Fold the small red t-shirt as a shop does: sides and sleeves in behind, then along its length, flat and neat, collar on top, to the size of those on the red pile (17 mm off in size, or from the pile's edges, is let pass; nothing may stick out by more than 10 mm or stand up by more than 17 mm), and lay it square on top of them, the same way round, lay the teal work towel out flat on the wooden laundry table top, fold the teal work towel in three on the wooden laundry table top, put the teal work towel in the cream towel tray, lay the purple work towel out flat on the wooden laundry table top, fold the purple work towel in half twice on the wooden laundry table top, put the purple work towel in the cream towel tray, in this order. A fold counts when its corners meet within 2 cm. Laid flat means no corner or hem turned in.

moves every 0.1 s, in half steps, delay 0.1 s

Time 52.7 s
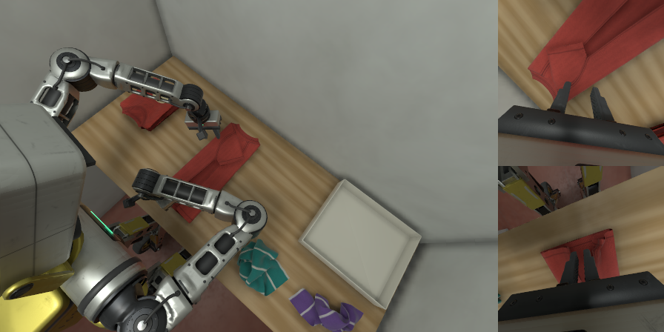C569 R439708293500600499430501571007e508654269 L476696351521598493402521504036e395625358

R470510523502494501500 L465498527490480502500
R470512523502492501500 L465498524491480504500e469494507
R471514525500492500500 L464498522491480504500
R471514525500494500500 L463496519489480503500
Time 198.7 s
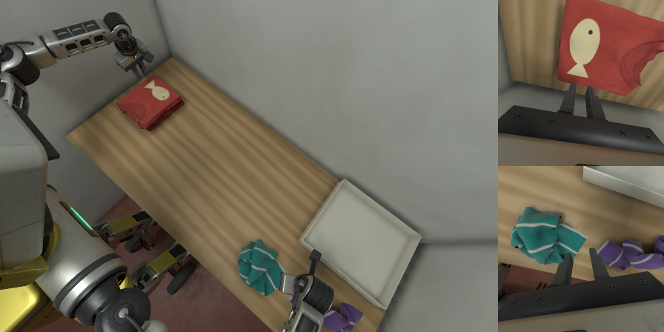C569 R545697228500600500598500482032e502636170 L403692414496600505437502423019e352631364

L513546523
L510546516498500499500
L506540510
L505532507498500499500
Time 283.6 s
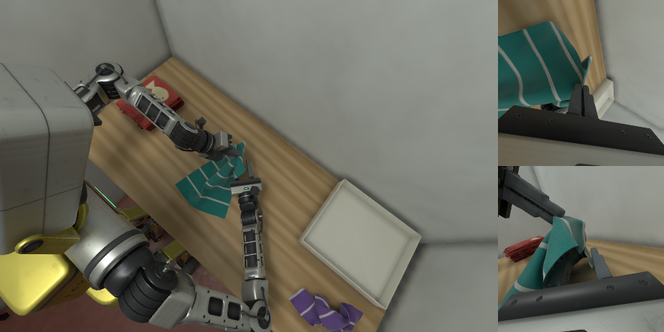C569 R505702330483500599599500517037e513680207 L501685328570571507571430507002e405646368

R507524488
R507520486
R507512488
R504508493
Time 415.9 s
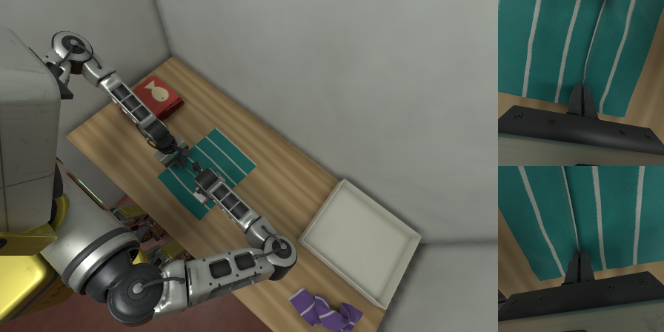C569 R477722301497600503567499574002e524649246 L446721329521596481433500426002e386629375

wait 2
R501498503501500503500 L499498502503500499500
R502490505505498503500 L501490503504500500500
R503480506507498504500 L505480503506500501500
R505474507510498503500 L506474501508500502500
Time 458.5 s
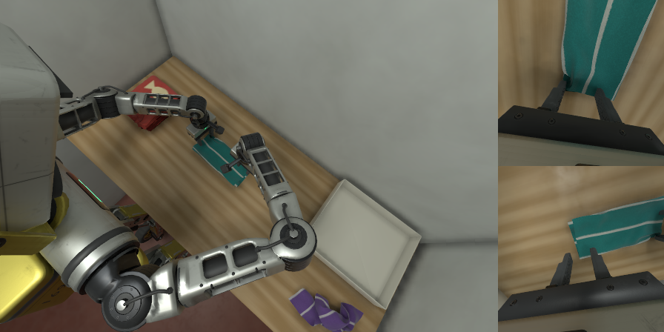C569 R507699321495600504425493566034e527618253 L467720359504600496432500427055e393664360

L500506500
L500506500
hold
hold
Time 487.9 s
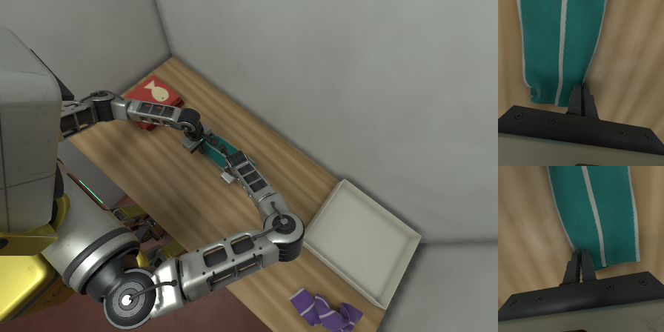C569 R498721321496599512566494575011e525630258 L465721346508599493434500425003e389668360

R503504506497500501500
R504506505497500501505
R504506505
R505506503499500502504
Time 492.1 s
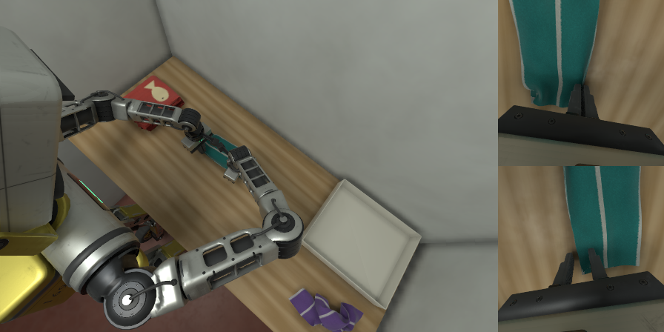C569 R499719322494599509550496586028e525629259 L465721346508599493434500425003e389668360

R500504500501500498500
R500508500
R500510500
R502512501
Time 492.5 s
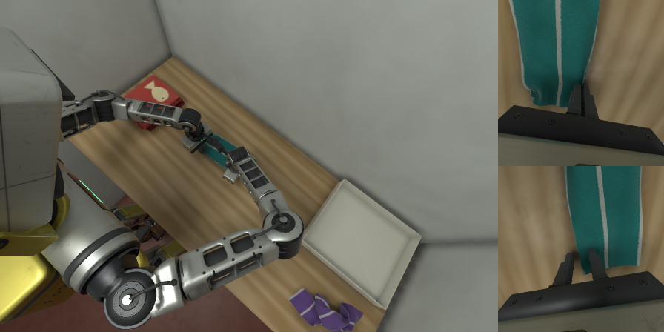C569 R498720322495599510550494586028e525630259 L465721346507599493434500425003e389668360

hold
hold
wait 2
R500506500
R500506500496500498497
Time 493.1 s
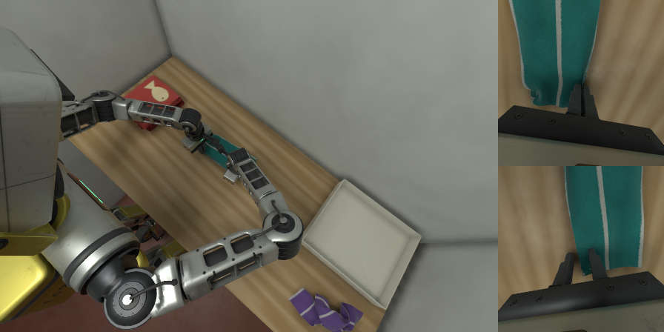C569 R499721322494599511550494586028e525630259 L465721346507600493434499424003e389668360

hold
R502504501497500496497
R503504504
R503506504497500496496
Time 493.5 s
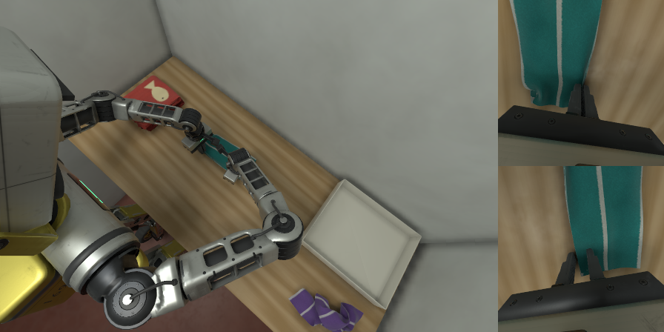C569 R499721323494599511550493586022e525630259 L465721346507600493435499424003e389668360

R504506505
R504504505499502497496
R504504505500502496500
R503504504500500496496
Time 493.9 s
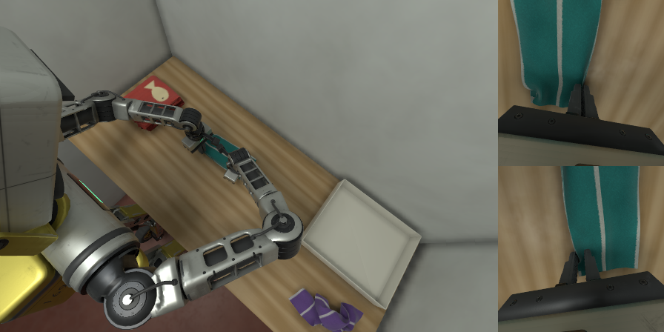C569 R499721323495599512550492587014e525631259 L465721346507600493435499424003e389668360

R503504504500500496500
R503504504500502496497
R503504504501502494500
R504504505503500495497
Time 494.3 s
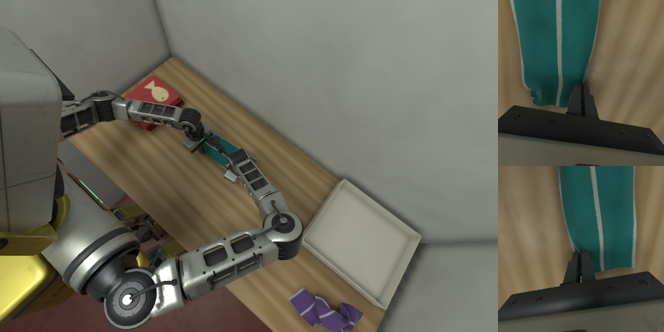C569 R500721324497599515549489586005e525630259 L465721346507599493435499424003e389668360

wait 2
L499506502500500500500
hold
R501506498499500497506
hold
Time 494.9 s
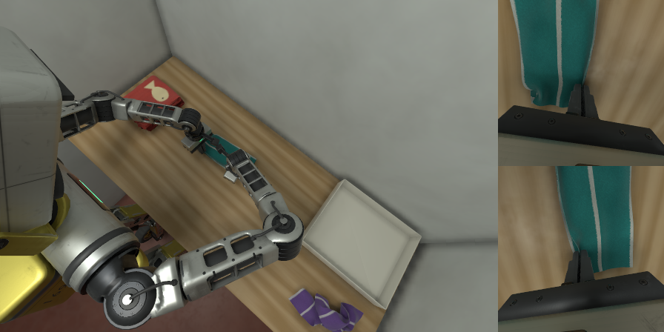C569 R500721325498598517549486586002e525630258 L465721346508599493434500425003e389668360

hold
hold
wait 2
R500506500499502497500
R500506500501502498500
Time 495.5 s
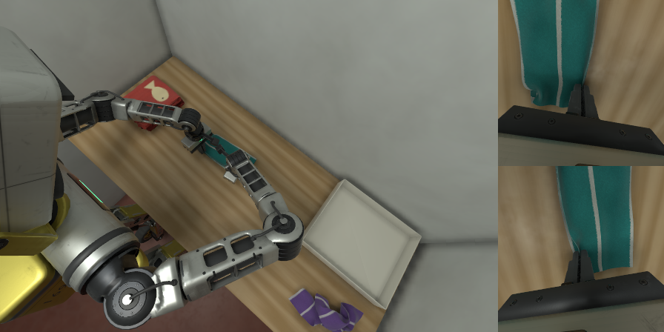C569 R500721325499598518550485586002e525630258 L465721346508599493434500425003e389668360

R501508498501502498500
hold
R502508501497500501510
R503506504495500502506
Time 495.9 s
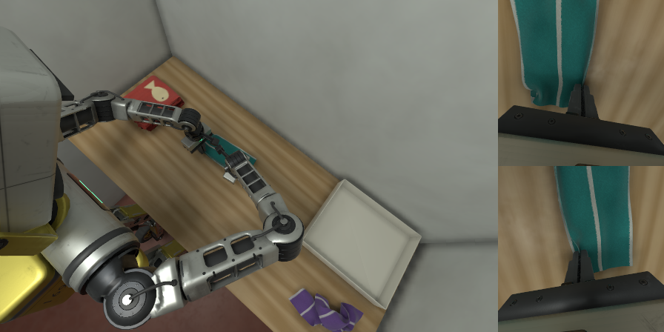C569 R500721325500598519550484585002e525630258 L465721346508599493434500425003e389668360

R504508502491500504500
R504508505491500504504
R504508505492502503509
R504510505492502503500
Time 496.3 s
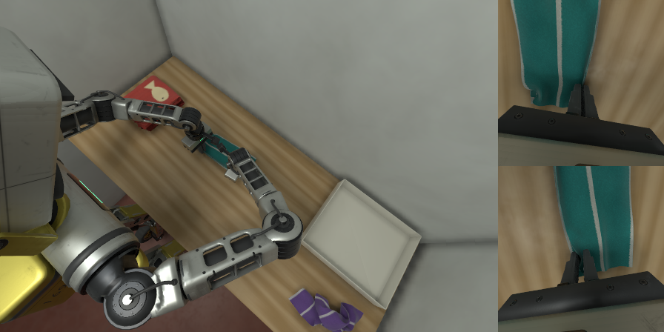C569 R500721326497599516550487586010e525631259 L465721347507599492435499424003e389668360

R504510505492504503504
R504508505490504502500
R504508505490504502504
R505506507
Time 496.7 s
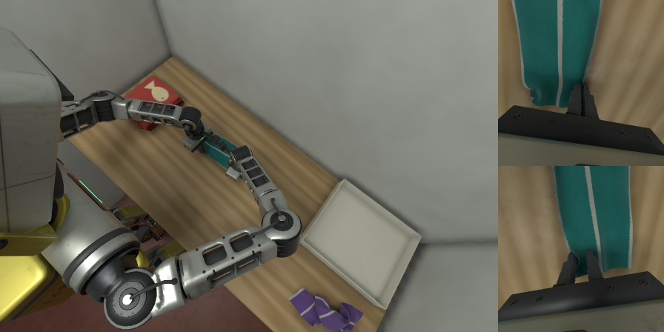C569 R501721327495599513549491586023e524631260 L465721347507599491436498423003e389668360

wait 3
R504508502
hold
hold
L500506496504506497500
L500506496503506495500
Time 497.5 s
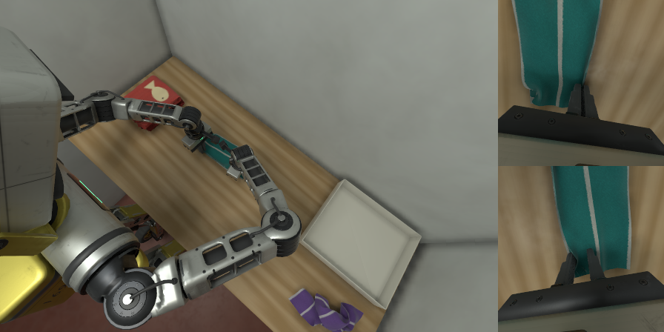C569 R501721327494599513549491587023e524631260 L465721347507599491436498423003e389668360

L500506496501508489500
R504508502492504498503 L499504493499508488500
L498504495497504489500
L499504497494502490500
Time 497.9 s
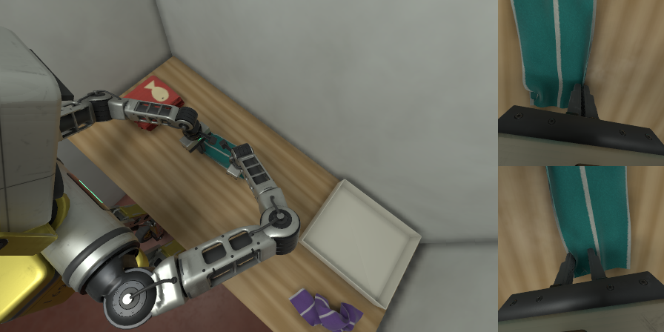C569 R501721327495599512550492586026e524632261 L465721346512599491434501425003e386669360

R501506498497502501497 L499504497493502492500
L501506498494502495500
hold
hold
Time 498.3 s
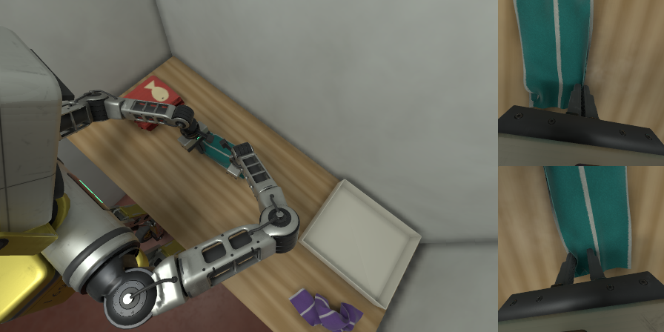C569 R501721327495599510551494586023e524632262 L465721346519597486433502426003e383670360

L498506499500500500500
hold
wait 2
R500508500502500501500
R502508501503500504497
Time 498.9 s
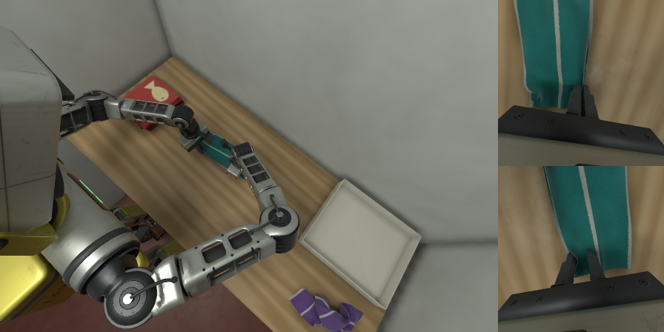C569 R501721327495599510551494586023e524632262 L465721346519597487433503426003e383670360

R502508501501500503508
R504508502502500501497
R503508504
R504508505503500499496
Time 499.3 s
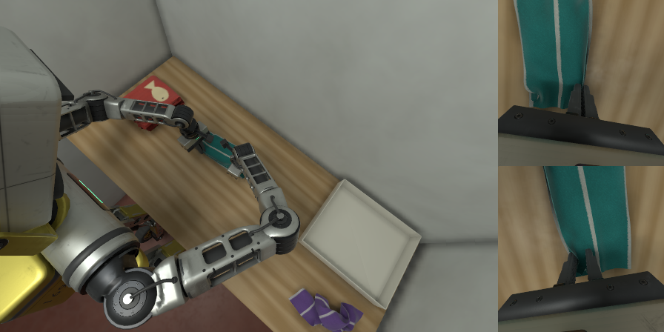C569 R501721328493599511551494586018e524632261 L465721346519597487433503426003e383670360

R504506505504500497500
R504506505504500497496
R506506505504500497500
R504506505505500498497
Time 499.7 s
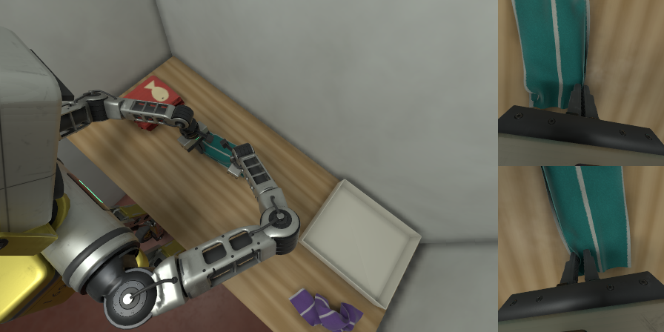C569 R502721328494599513550491586011e524632261 L465721346519597487433503426003e383670360

R504506505506500497500
R505508503505500496497
R504508502
R502506501500500500497
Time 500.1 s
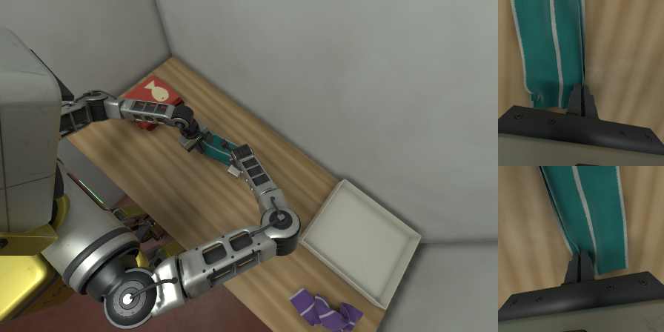C569 R502721329497599516550487586003e524632261 L465721346519597487433503426003e383670360

hold
R503508499
R503508499500500500505
hold
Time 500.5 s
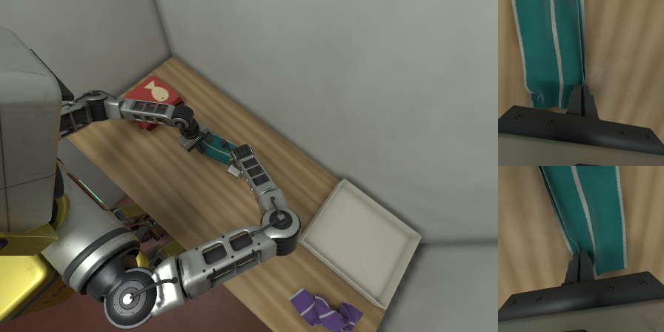C569 R502721329496599517550487586002e524632261 L465721346519597487433503426003e383670360

hold
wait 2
R501508498500502500500
R498508495502504501500
R497508492502504501500
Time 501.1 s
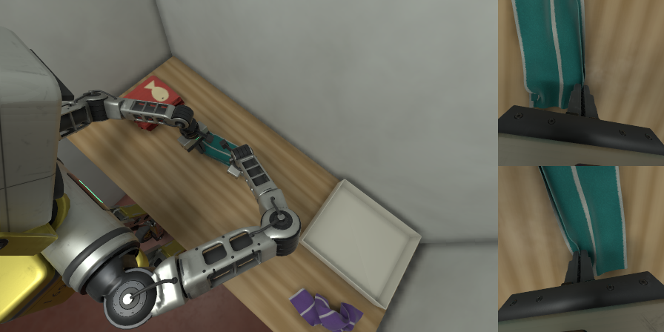C569 R502721329497599517550487585002e524632261 L465721346519597487433503426003e383670360

R495508488499504502500
R494508486499506502500
R495508484501506503500
R493508483501506503500
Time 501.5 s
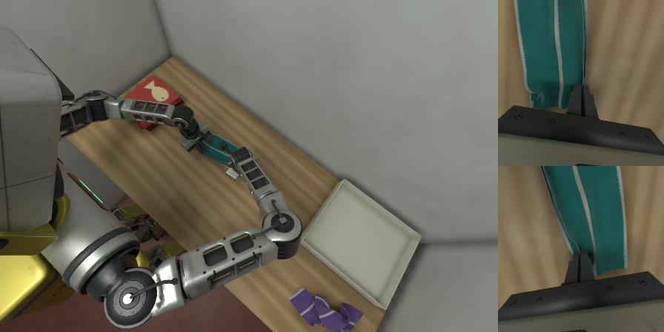C569 R501721327497598519554486583002e525632259 L465721346519597486433503426003e383670360

R493510483499506502500
R493510483499508502500
R493510483501506503500
R492510485501506503500
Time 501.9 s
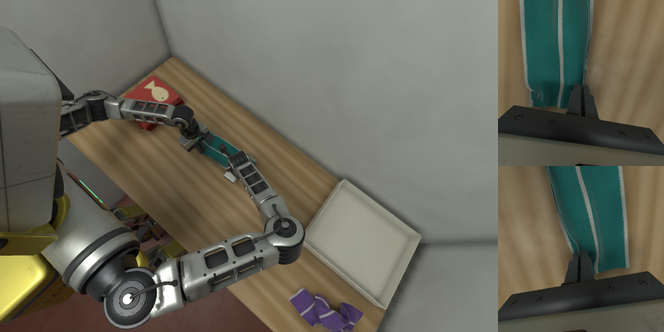C569 R500721325497598520557485581002e526631256 L465721346519597486433503426003e383670360

R494510486499506502500
R493510487
R495510488498504504510
R497508489495502504500
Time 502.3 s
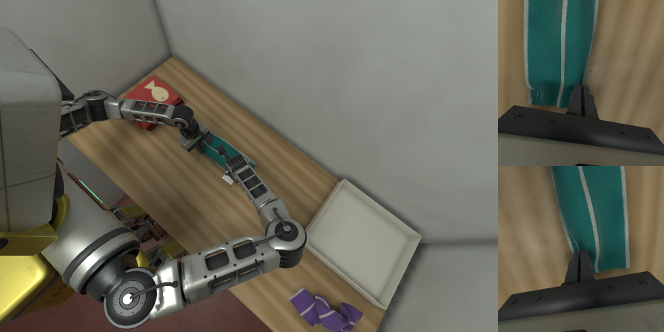C569 R499721323496598521560485579003e526631255 L465721346519597487433503426003e383670360

R495508488493500505510
R496506491490500506500
R495502493488502510509
R492492494491500509500
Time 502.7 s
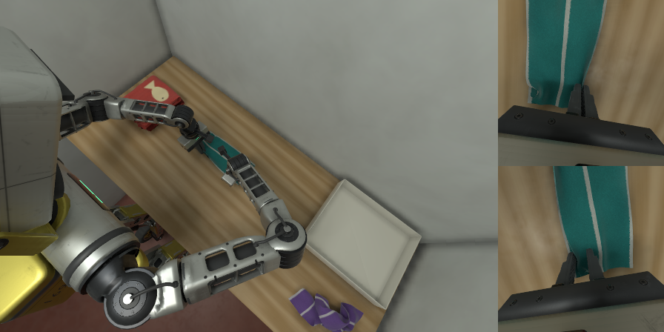C569 R498721321493598516561492579030e526631254 L465721346519597487433503426003e383670360

R489482499494500508504
R486476504496500507500
R484478510500500509500
R483484511503500508500
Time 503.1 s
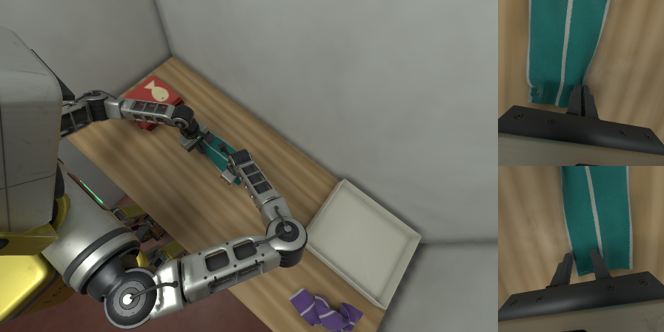C569 R495717321486598512561499579034e526631255 L465721346519597486433503426003e383670360

R485490512503500508500
R485494512503500506500
R489500508504500505500
R494502503
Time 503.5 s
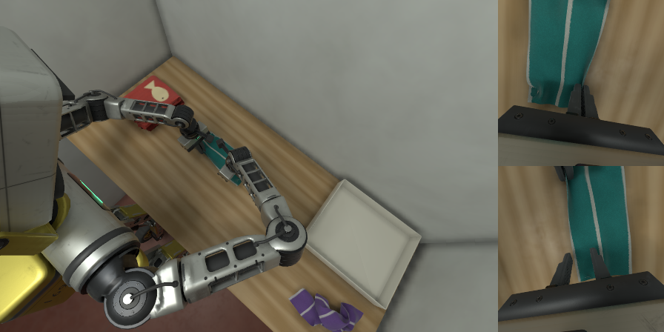C569 R492715324481597514561500579034e526631255 L465721346519597486433503426003e383670360

hold
hold
hold
R498504499500502496500
R497510496502504492500
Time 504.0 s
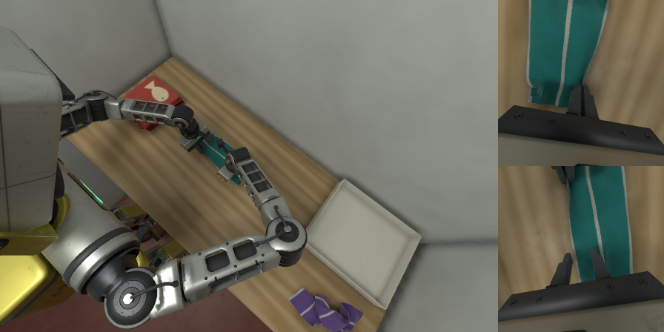C569 R491715324481597515561500579034e526631255 L465721346519597486433503426003e383670360

R496514495503504490500
R497514494503504490500e498492508
R496514495
R498514499501502498500
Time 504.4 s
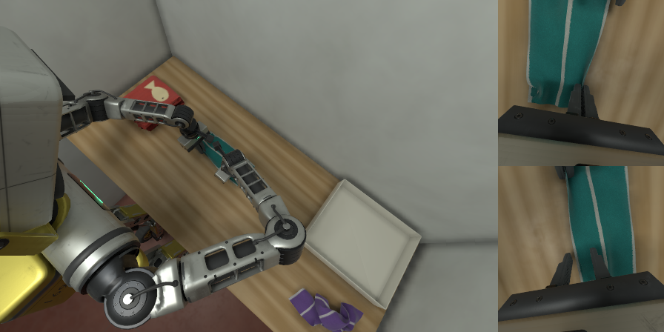C569 R490718323488598517563494577034e526630256 L465721346519597487433503426003e383670360

R500512500
R500510500
R500508500
hold
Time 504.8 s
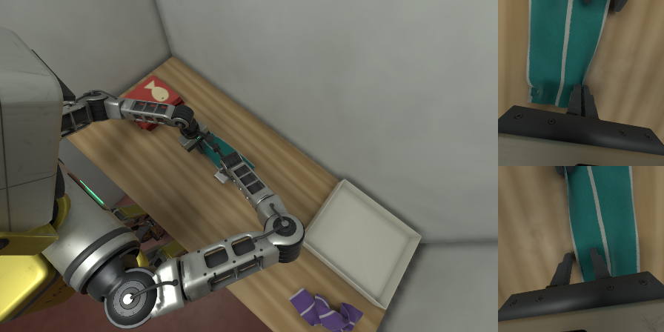C569 R490720323489598518564494577034e526631257 L465721346519597486433503426003e383670360

hold
hold
R501502503501500498500
R504502505501500498496
R504502505501500498500
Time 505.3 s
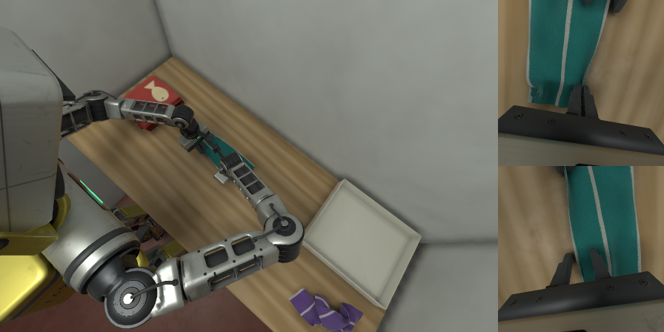C569 R490721323489598518564493577034e525632257 L465721346519597486433503426003e383670360

R503500504503500499496
R503500504
R503500504501500498496
R503500504502500496500
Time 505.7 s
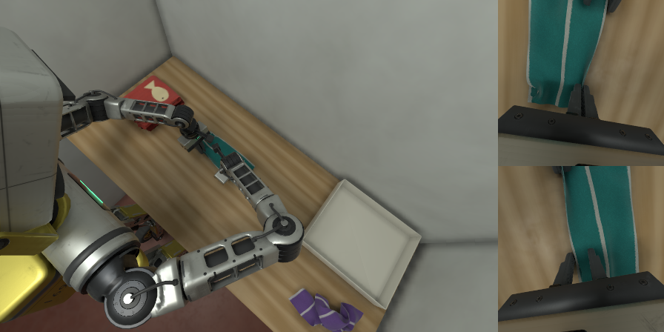C569 R491721323490598519564492577027e525632257 L465721346519597486433503426003e383670360

R503500504504500497496
R504500505503500499500
R503502504501500498497
R501500503501500498500
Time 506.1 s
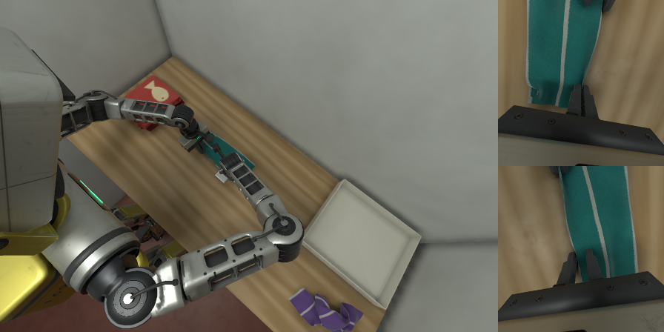C569 R491721324491597521564489576019e525632257 L465721346519597486433503426003e383670360

R500500500
hold
R500500500500500500497
R500500500500500500509
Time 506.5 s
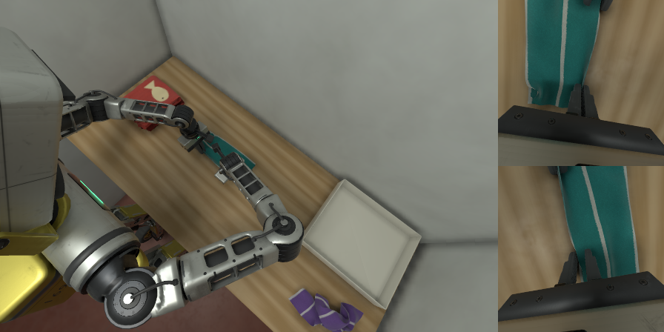C569 R492721325492597521564488576016e525632258 L465721346519597486433503426003e383670360

hold
hold
hold
hold
R502496501499496502503
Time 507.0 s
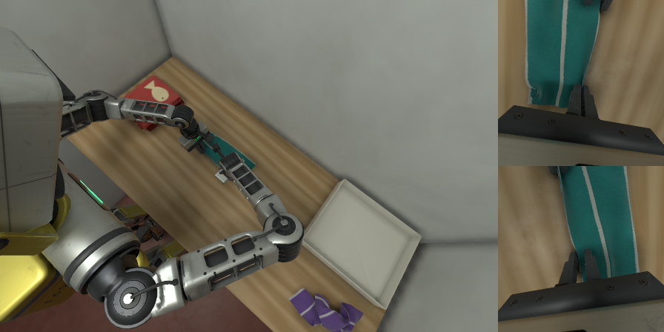C569 R492721324492597521564488576015e525632258 L465721346519597486433503426003e383670360

R502494501499494502507
R502492501499494502500
R500496500496496503506
R502498501
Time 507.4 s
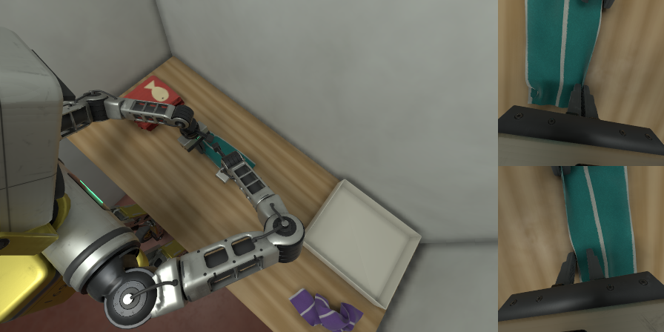C569 R492719325490597520561490579028e526631257 L465721346519597486433503426003e383670360

R501500503496500503504
R503500504
hold
R500504500
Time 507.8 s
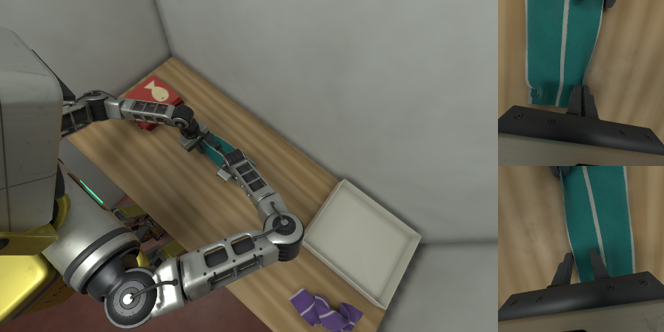C569 R492719325489598518561492579032e525631258 L465721346519597486433503426003e383670360

R500506500
R502510501
R502510501
R500506500
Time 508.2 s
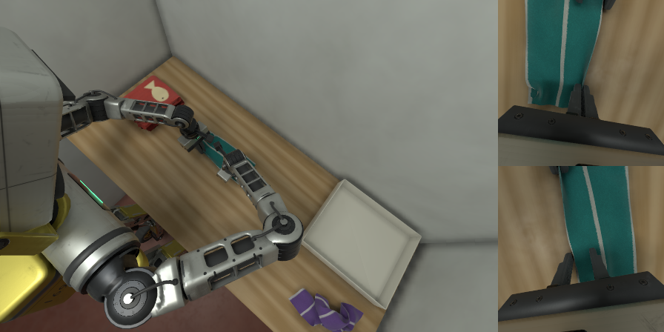C569 R492721325489598518561492579032e525632258 L465721346519597486433503426003e383670360

hold
hold
R500502500
R500504500
R500506500
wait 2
R500504500
R502504501500500500497
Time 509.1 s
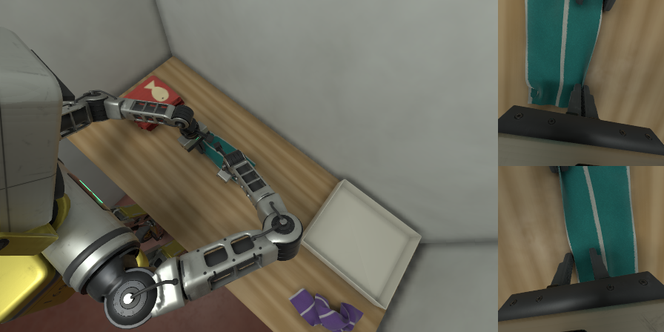C569 R492721325489598518561492579032e525632258 L465721346519597487433503426003e383670360

R503504504
R503504506500500500496
R505504507503500499500
R504504505503500499496
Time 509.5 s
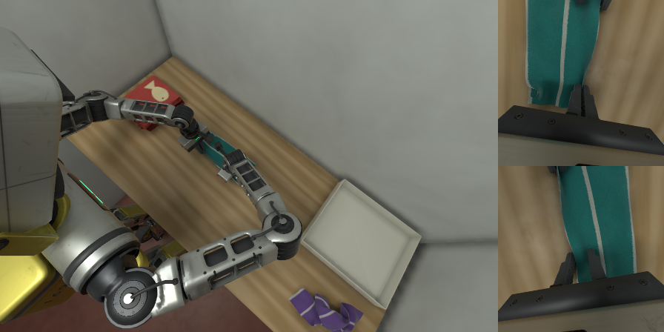C569 R493721326489598518561492579025e525632259 L465721346519597487433503426003e383670360

R504502505504500497500
R503502504504500497496
R504504505
R503504504502500496496
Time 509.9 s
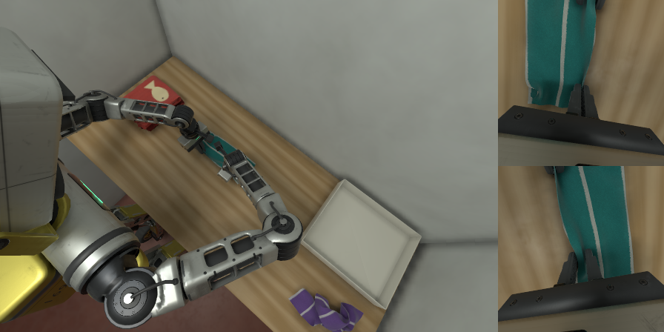C569 R493721326490597520561490579018e525632258 L465721346519597487433503426003e383670360

R504502505504500497500
R501502503503500499497
hold
hold
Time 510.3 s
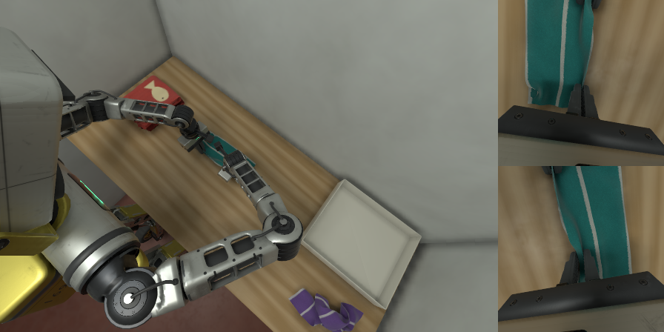C569 R494721327491597522560487579012e525632258 L465721346519597487433503426003e383670360

R502504501
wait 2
R502502501501500498497
R503502504501500498497
R503502504500500500497
hold
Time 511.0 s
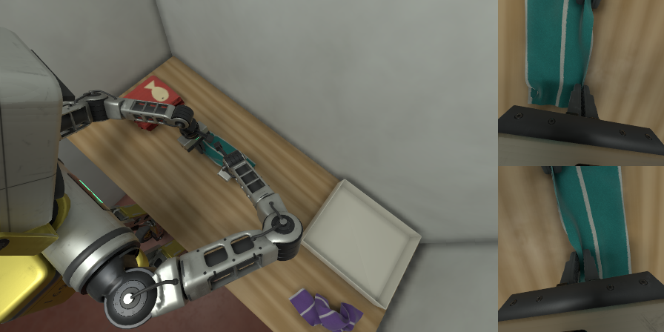C569 R494721327492597522560487579012e525632258 L465721346519597487433503426003e383670360

R500502500500500500497
hold
R502502501
hold
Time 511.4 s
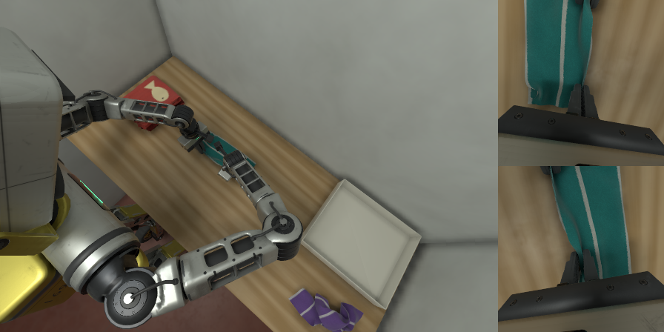C569 R494721327492597523560487579011e525632258 L465721346519597487433503426003e383670360

hold
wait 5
R502500501499500502500 L500502500
R502496501 L502498501500498500500
R501492503 L503494504501496498500
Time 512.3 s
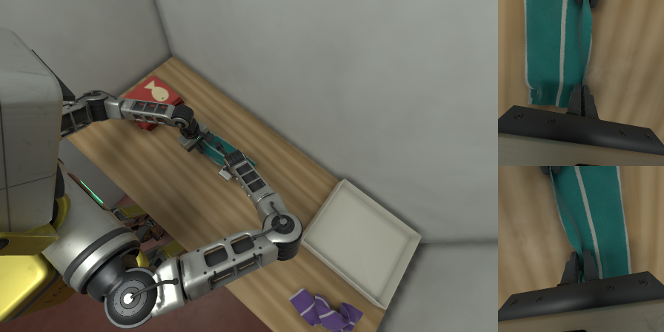C569 R494721328491597522560487579011e525632258 L465721346519597486433503426003e383670360

R499488502500500500497 L504488505
R501486503499500502505 L504484505501498498500
R502484501 L504484505501496498500
R502484501 L503484506501496498500
